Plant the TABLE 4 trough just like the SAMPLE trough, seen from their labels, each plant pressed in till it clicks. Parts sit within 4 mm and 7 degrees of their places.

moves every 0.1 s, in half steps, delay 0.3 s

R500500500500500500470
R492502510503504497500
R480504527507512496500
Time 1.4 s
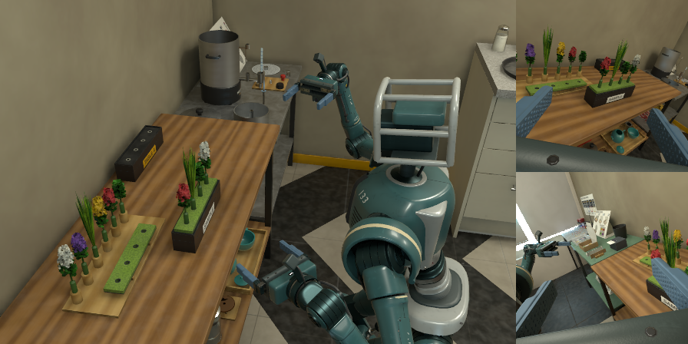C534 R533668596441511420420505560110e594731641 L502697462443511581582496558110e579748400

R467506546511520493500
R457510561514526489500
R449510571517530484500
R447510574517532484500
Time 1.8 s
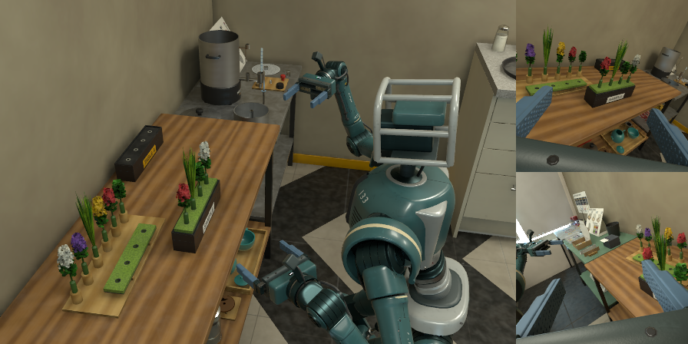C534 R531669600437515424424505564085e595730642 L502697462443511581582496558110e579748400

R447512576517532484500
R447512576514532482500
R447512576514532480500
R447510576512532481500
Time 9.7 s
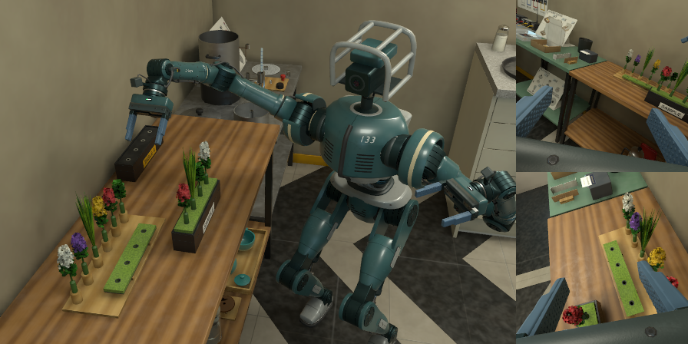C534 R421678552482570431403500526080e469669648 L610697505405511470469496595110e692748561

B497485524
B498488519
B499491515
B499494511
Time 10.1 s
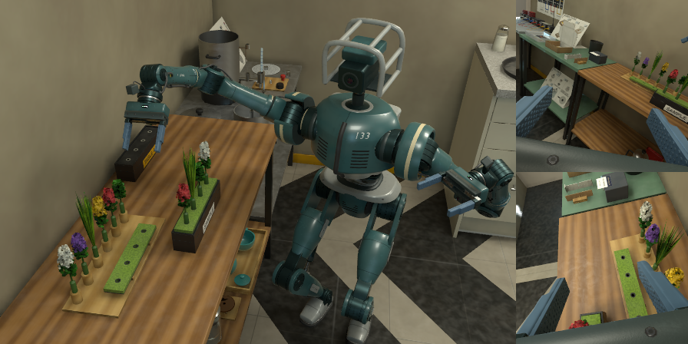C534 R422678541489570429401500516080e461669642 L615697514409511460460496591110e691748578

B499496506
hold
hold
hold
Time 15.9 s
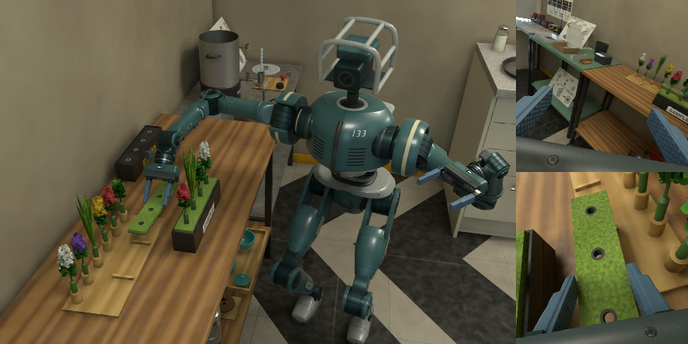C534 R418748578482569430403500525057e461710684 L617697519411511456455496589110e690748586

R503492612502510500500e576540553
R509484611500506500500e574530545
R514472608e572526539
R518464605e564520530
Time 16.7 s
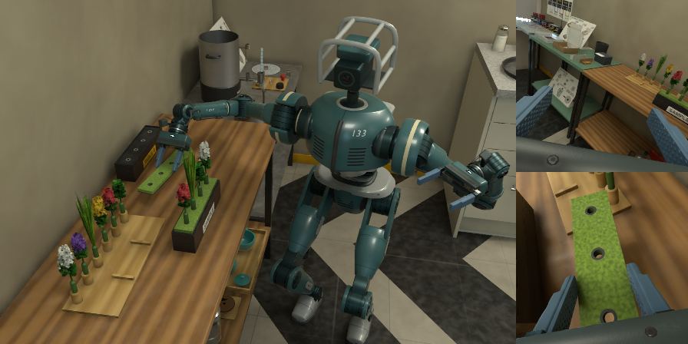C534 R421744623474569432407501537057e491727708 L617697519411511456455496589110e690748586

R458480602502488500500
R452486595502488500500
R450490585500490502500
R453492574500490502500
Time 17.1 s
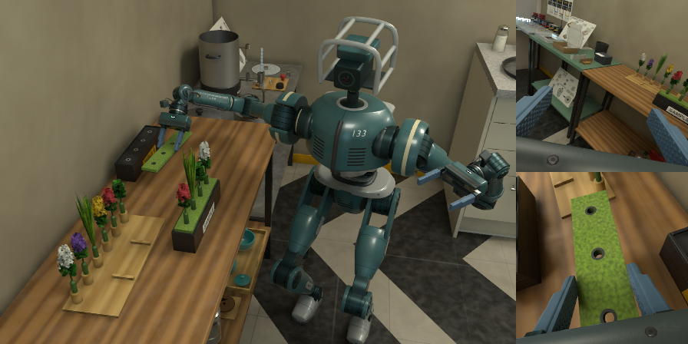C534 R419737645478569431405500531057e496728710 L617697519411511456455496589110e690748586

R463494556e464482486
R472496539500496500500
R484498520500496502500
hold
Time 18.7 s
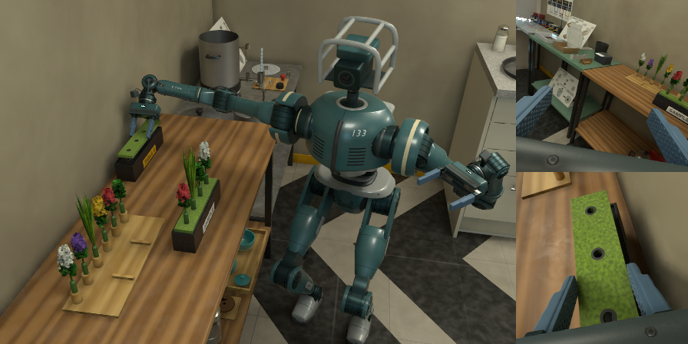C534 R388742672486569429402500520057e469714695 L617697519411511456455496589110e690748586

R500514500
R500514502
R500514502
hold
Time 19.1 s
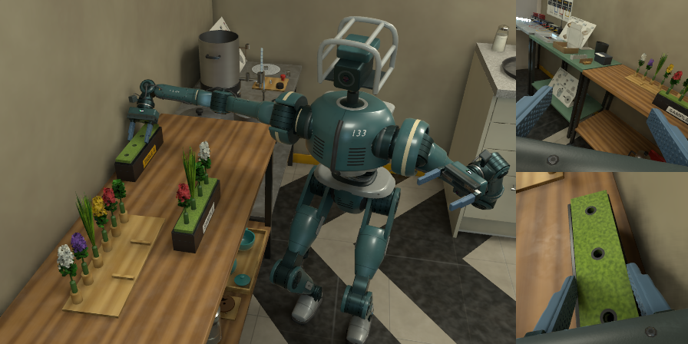C534 R387746672485569429402500521057e468714694 L617697519411511456455496589110e690748586

hold
R502506502
R502500502
R504500501
R504504501502498498500
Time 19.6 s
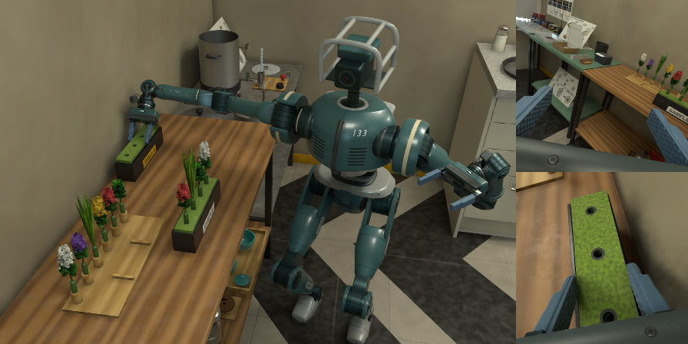C534 R387747672484569430402498521057e469714694 L617697519411511456455496589110e690748586

R502510500
R502514500
hold
hold
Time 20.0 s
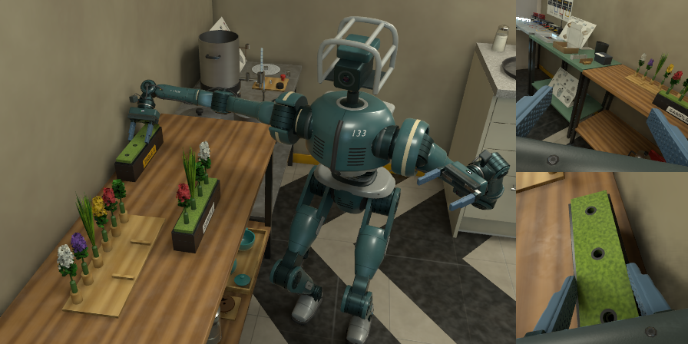C534 R387747673485569429402500520057e469714694 L617697519411511456455496589110e690748586

hold
R500502502
R500500502500500500515
hold
hold
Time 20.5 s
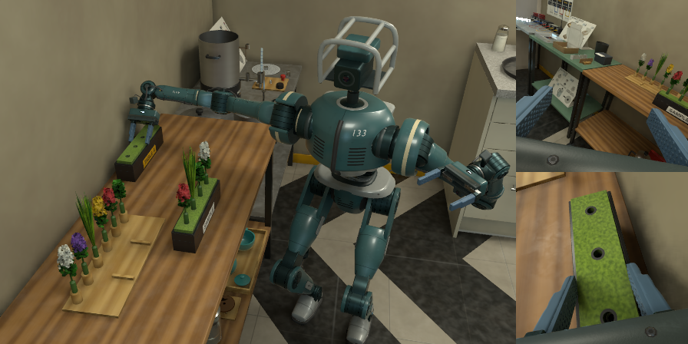C534 R387748673486569429402500520057e468714694 L617697519411511456455496589110e690748586

hold
hold
hold
R500484500
R501468496500502500500e503500503
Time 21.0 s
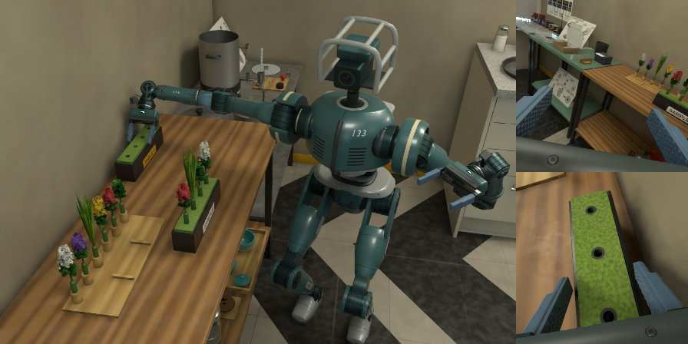C534 R388748673486569429402500520072e469714694 L617697519411511456455496589110e690748586

R510454479500508500500e525514521
R520450461498518500500
R527454440496526501500
R529460422494530501466
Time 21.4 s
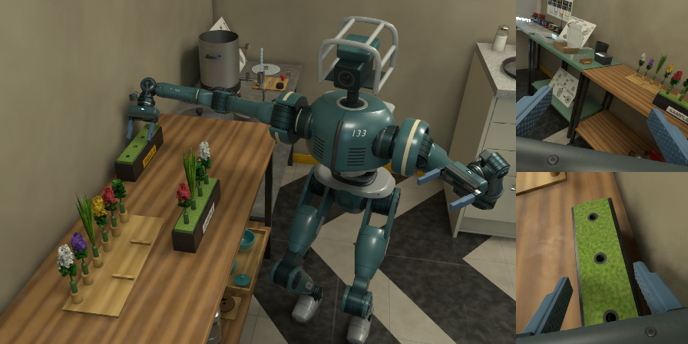C534 R388743672485569430402500521072e469714694 L617697519411511456455496589110e690748586

R522470407494530501500
R512480399496528499500e519506512
R505490396498528498500
R503494395498526500500e491492496
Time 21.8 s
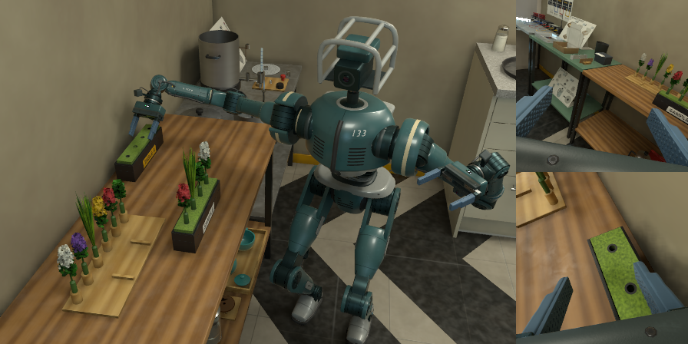C534 R393734658470568433408499540068e480719703 L617697519411511456455496589110e690748586

R507498394498526500500e484488491
R509502393498524500500e476482487
R511512397498522500500e469478480
R510520399496520501500e466480477
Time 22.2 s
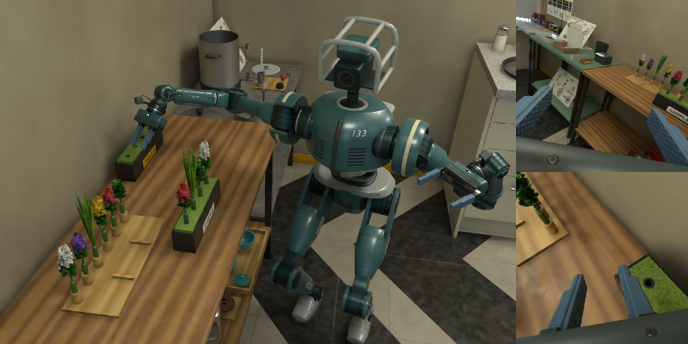C534 R394732636457567440418499558038e482719704 L617697519411511456455496589110e690748586

R510530401494518501500e463482472
R510538401495516503500
R509542404495514503500
R509546406495512503500
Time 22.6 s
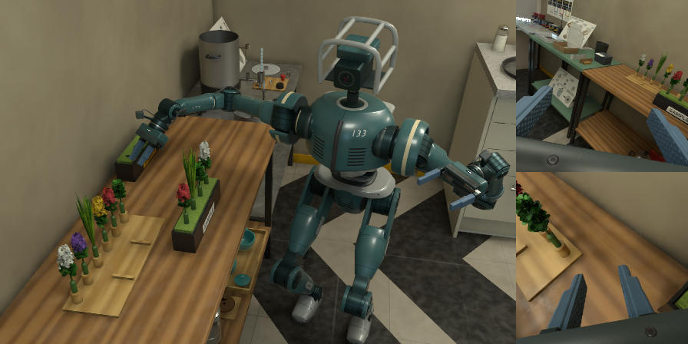C534 R396735614447565447429499570038e475715700 L617697519411511456455496589110e690748586

R508542416495510505500
R506538429495508505500
R504532444497506503500
R503524460498504500500
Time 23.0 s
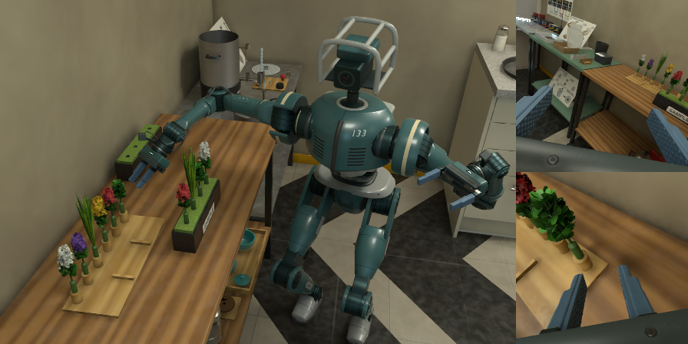C534 R398744594439562450436500577038e466710691 L617697519411511456455496589110e690748586

R501512479
R501504494498502500500
R500500500
hold
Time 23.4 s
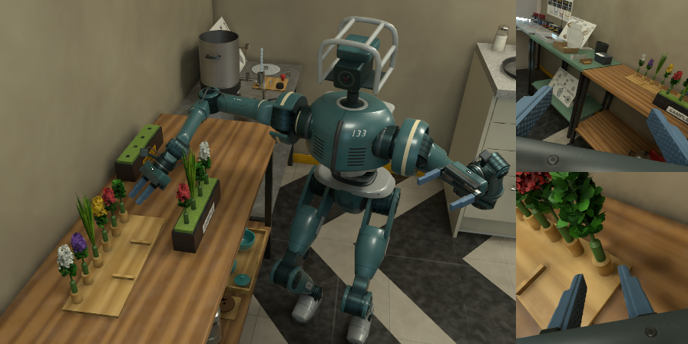C534 R399750583436559451439500579038e458706681 L617697519411511456455496589110e690748586

hold
R488504491502500502500
R471508482
R464510475502500502500
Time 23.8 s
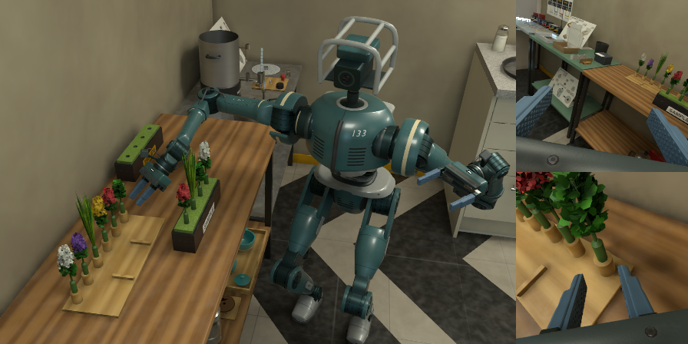C534 R399751583436559451440500580038e458706681 L617697519411511456455496589110e690748586

R464510475502500502500
R468510477
R471508480
R480504486
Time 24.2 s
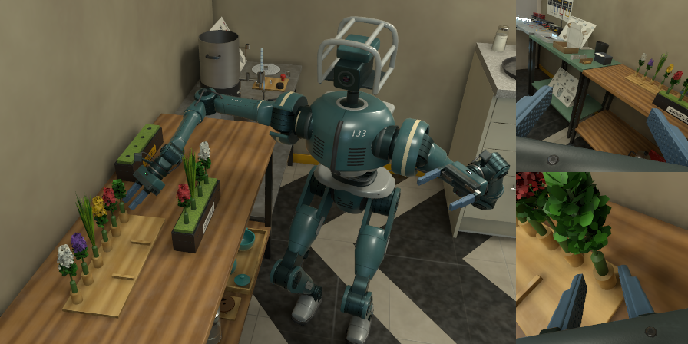C534 R393752578435559452439498580038e455705676 L617697519411511456455496589110e690748586

R492500494
R498498498500500502500
R498498500500500502462
R500500500
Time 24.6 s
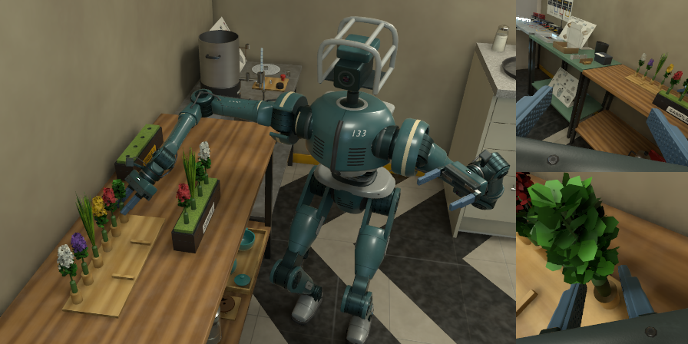C534 R388754575435559452439498580038e453703669 L617697519411511456455496589110e690748586

hold
hold
hold
hold
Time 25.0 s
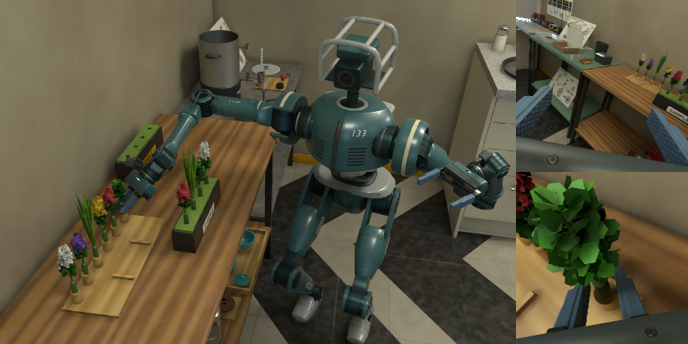C534 R388753575435559452439497579025e453703669 L617697519411511456455496589110e690748586

hold
hold
R500482500
R500462500
R500448500
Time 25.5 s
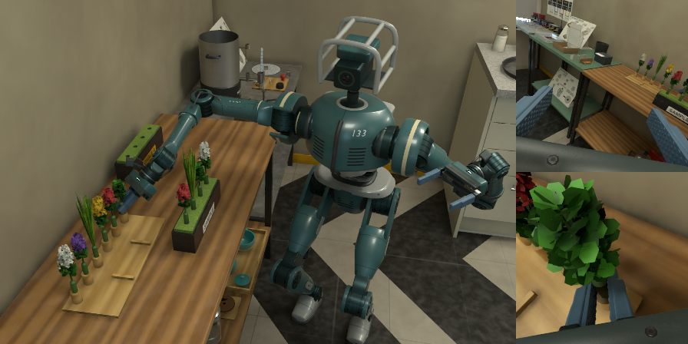C534 R388753575435559452439497579014e453703669 L617697519411511456455496589110e690748586

R501446504
R502452526500504500500
R502460553500510500500
R502472580500516500500
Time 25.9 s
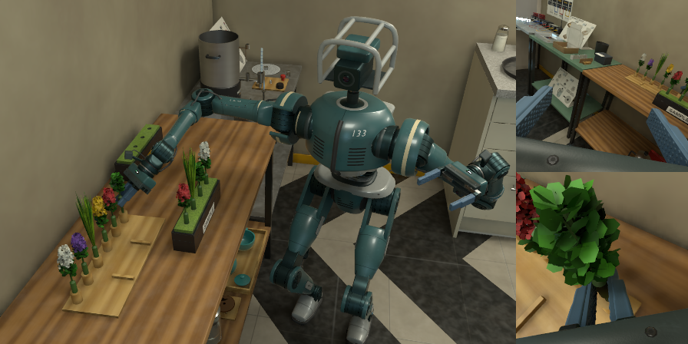C534 R388745575435559452439497580014e453703670 L617697519411511456455496589110e690748586

R502482598500518500500e537528563
R502486606500520500500e544536568
R504488608500520500500e547538563
R504488606500522500500e548534557
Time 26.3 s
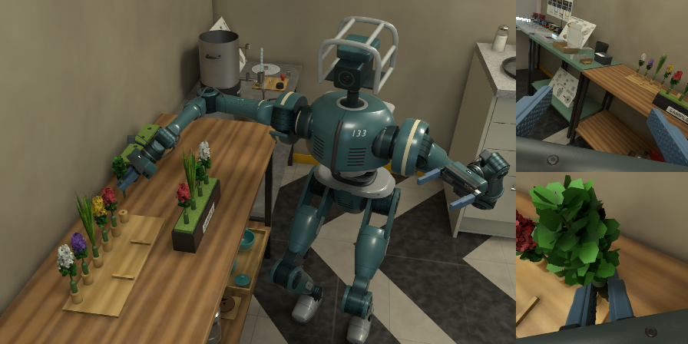C534 R389738588431559458446497584014e457705678 L617697519411511456455496589110e690748586

R502490606500522500500e548532550
R500490607500522500500e550526548
R500488607500522500500e548528540
R500488609500522500500
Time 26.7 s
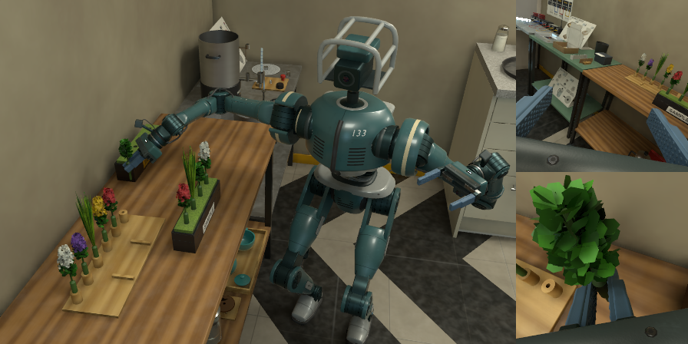C534 R389735611425558469460498592014e466713692 L617697519411511456455496589110e690748586

R500488609500522500500
R498492609500524500500
R494494610500524500500e542520523
R492498609500524500500
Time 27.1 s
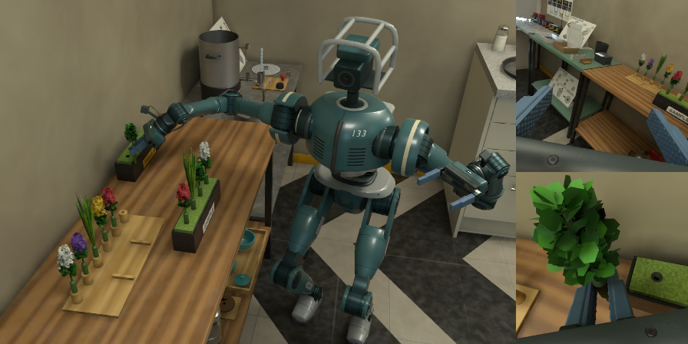C534 R389732634421558481475498597014e477719701 L617697519411511456455496589110e690748586

R492500610500526502500
R494502608500526502500
R494502608500524500500e532512513
R493502596500520500500
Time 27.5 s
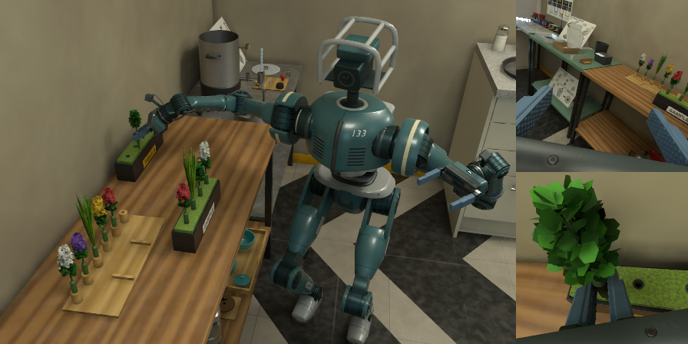C534 R388731657419558494492499600014e487722707 L617697519411511456455496589110e690748586

R494504581500518500500
R496502562500514500500
R497500542500510500500
R499500523
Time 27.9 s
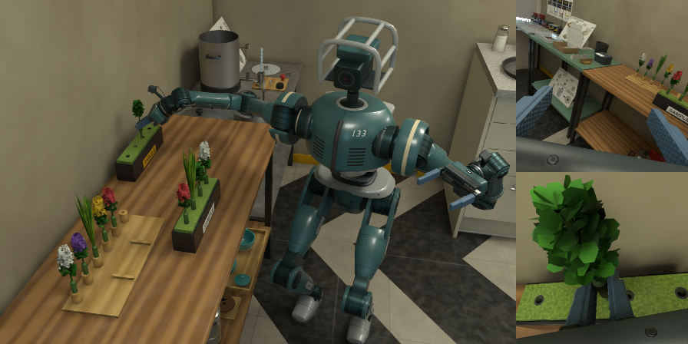C534 R387732679419558508509499600014e493724710 L617697519411511456455496589110e690748586

hold
R500500500500502502500
hold
R500500500500500500500
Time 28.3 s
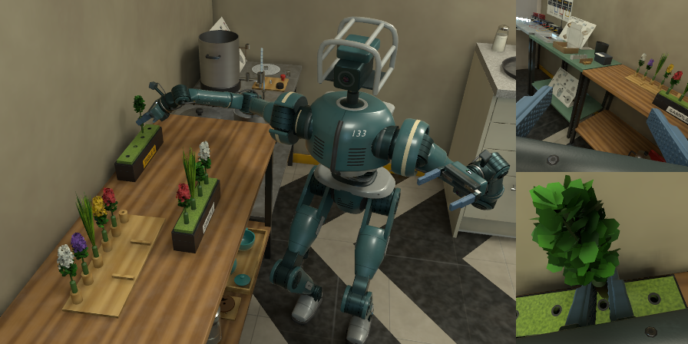C534 R386732687419558513515499599014e495724711 L617697519411511456455496589110e690748586

hold
hold
R500500498
R501504496
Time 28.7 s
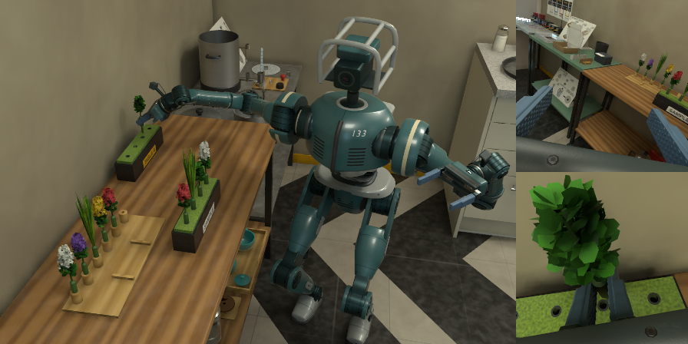C534 R386732687419557513515499599014e495724711 L617697519411511456455496589110e690748586

R500506492
R500506490
R502506489
R502506489
R502506491e497508497
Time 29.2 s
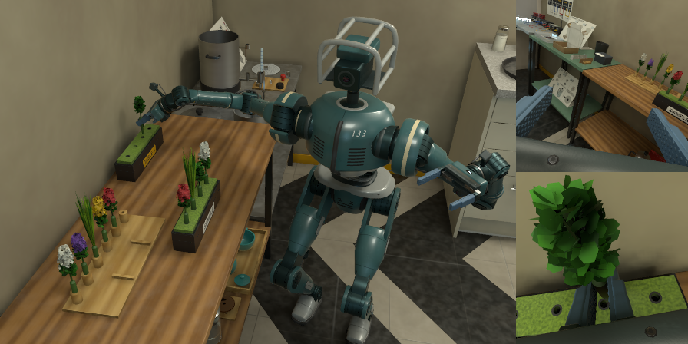C534 R386733686419557513515499599014e495724711 L617697519411511456455496589110e690748586

R501508494
R500512498
R500512500
R500512500
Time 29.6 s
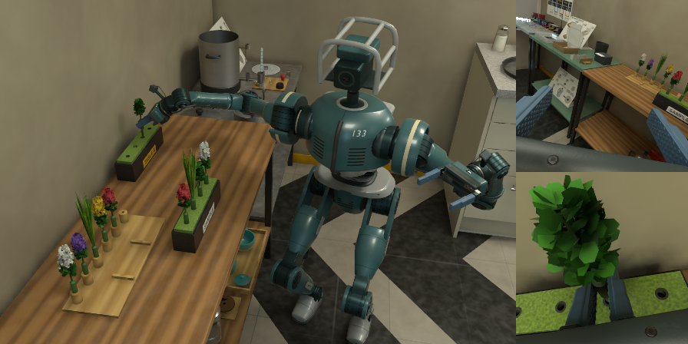C534 R387734684419557513515499599014e495725710 L617697519411511456455496589110e690748586

R500512500
R500512500
R500512500
R500512500
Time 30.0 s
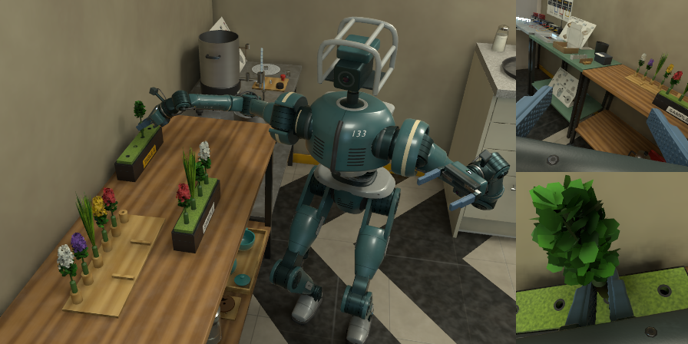C534 R387736684419557513515499599014e495726710 L617697519411511456455496589110e690748586

R500512500
R500512500
R500512500
R500512500
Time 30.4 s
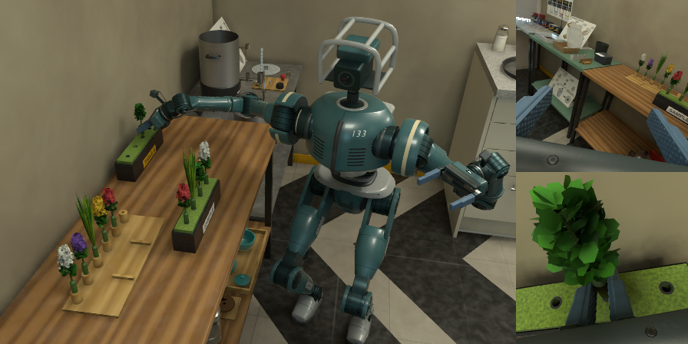C534 R387739684419557513515499599014e496726710 L617697519411511456455496589110e690748586

R502512500
R502512500
R502512500
R502512500
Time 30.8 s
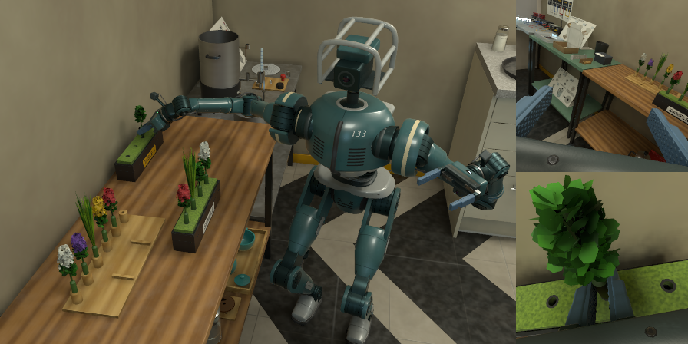C534 R386741684419557513515499599014e496727710 L617697519411511456455496589110e690748586

R502512500
R502518500
R502522502
R502526502
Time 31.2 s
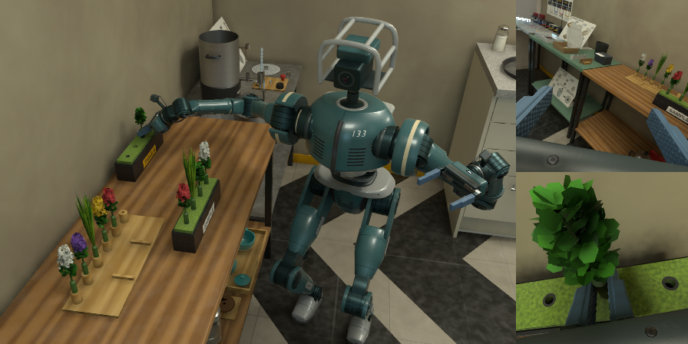C534 R386743684419557513515499599014e497727710 L617697519411511456455496589110e690748586

R502530502
R500502500500500498500
hold
hold
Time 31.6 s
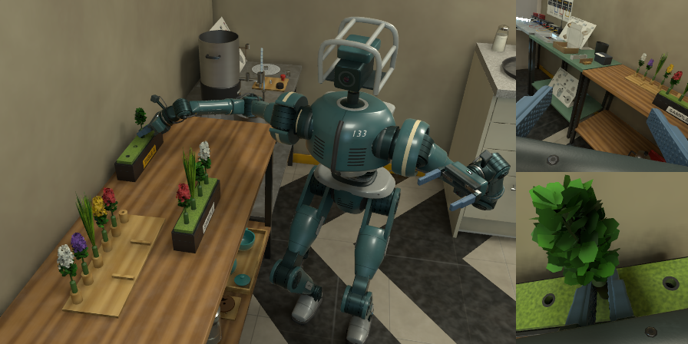C534 R386743684418556513515499599014e497727710 L617697519411511456455496589110e690748586

hold
hold
R502502500
R504502499500500498500
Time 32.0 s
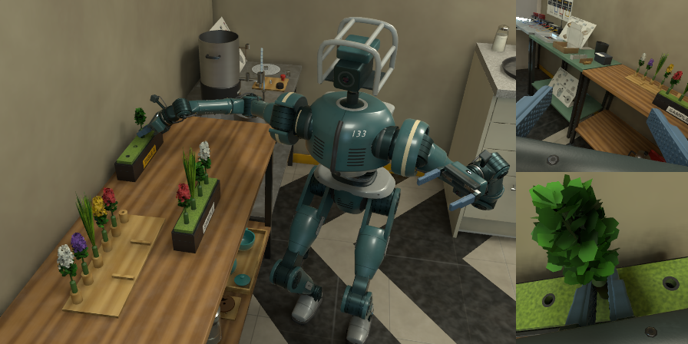C534 R386743684419556513515499599014e497727711 L617697519411511456455496589110e690748586

R504498499
R504494499
hold
hold
hold
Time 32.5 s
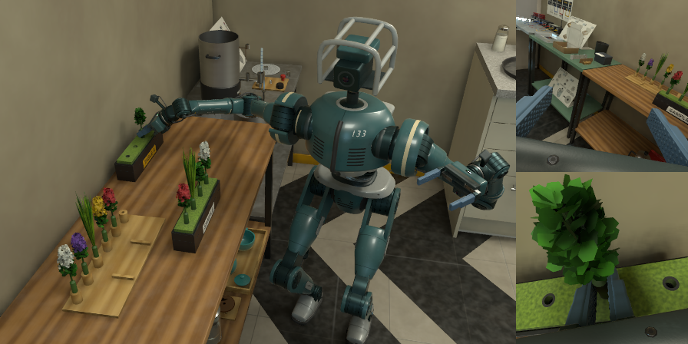C534 R386743684419557513515498599014e497727711 L617697519411511456455496589110e690748586

R502498500
hold
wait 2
R500500500
hold
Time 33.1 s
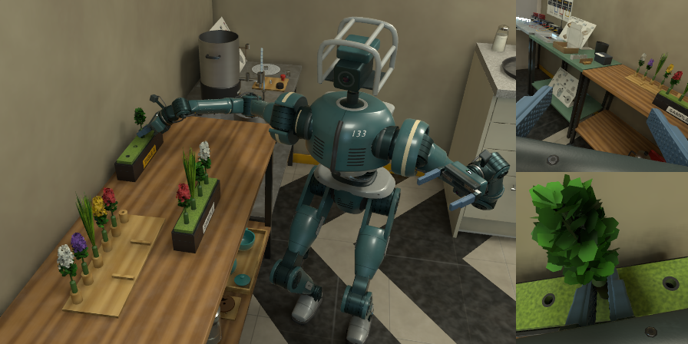C534 R386743684419557513515498599014e496726711 L617697519411511456455496589110e690748586

hold
hold
R500500500500500500512
hold
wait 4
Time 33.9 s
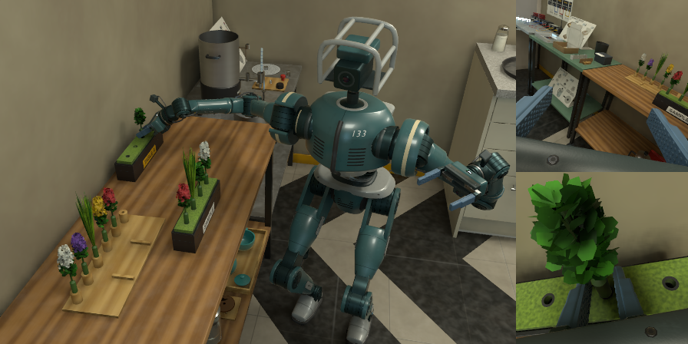C534 R386744684419558513515498599026e496726711 L617697519411511456455496589110e690748586

R528494496500500500512
R551488488
R552482468500498498500
R538480442499492494500
R522480415498488492500e469492491
R509480397498484492500e446492479
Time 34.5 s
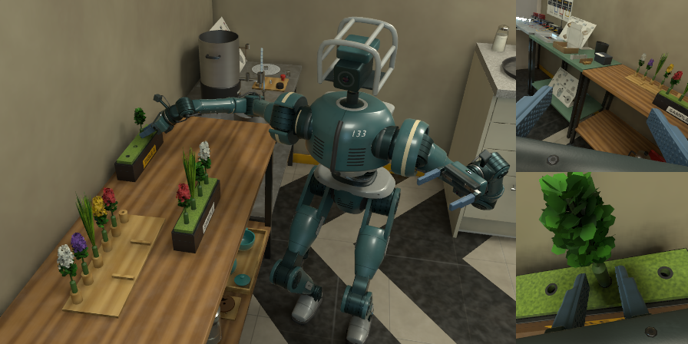C534 R391742683419557513515498599036e500726712 L617697519411511456455496589110e690748586

R501486389499482494500
R499492385499478496500
R497498386499476496500
R494502384500476498500e442482470
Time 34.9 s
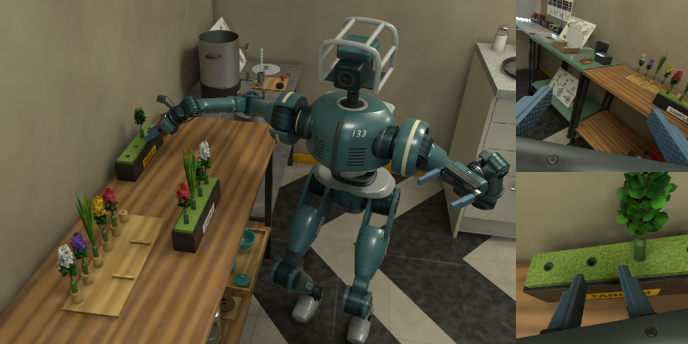C534 R397738666421561506507499600038e495725711 L617697519411511456455496589110e690748586

R494506384500476500500e440484462
R495506386500474500500e444480463
R495506386498474500500e446476459
R497510386498474500500e447474457
